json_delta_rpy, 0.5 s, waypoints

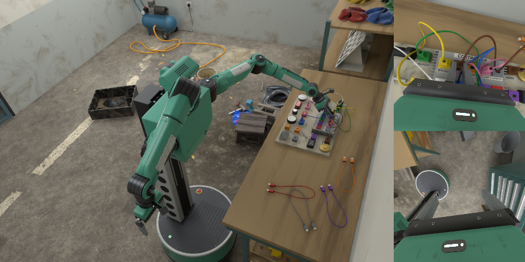R 260 -539 419, 0 0 -100, 0 -100 0, 110. L 675 692 81, 65 0 -76, 1 -100 1, 15. Base. Camera 832 -966 1471, -43 59 -68, 87 49 -12

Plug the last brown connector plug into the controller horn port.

{"right": {"position": {"x": 1.3, "y": 1.8, "z": 0.7}, "rotation": {"roll": 0.0, "pitch": 0.1, "yaw": 0.0}}, "left": {"position": {"x": 0.6, "y": 0.0, "z": -0.2}, "rotation": {"roll": 0.2, "pitch": 0.8, "yaw": 0.0}, "grip": 0.27}, "base": {"forward": 0.1, "left": 0.0, "turn_left": 0.0}}
